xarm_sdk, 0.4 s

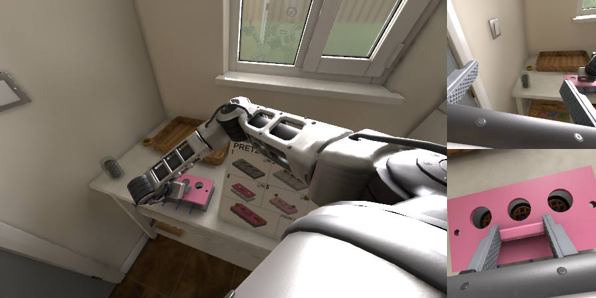R 472 -112 82, 37 -47 -80, -79 -62 0, 55. L 339 423 423, 77 -63 -7, -61 -71 -35, 110. Base. Head -36 42. Camera 108 -49 574, 60 -44 -67, -59 -81 0
right.set_servo_cartesian([472.1, -112.4, 81.8, 179.8, -36.8, -51.9])
right.set_gripper_position(428)
left.set_servo_cartesian([339.3, 423.0, 423.4, -101.2, -68.9, -118.8])
left.set_gripper_position(850)
base.move(0.0, 0.0, 0.0)
head.move(-36.1, 42.0)

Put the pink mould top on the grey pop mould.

right.set_servo_cartesian([471.8, -112.1, 79.7, 179.6, -37.2, -51.7])
right.set_gripper_position(350)
left.set_servo_cartesian([339.1, 423.1, 423.3, -101.2, -69.0, -118.8])
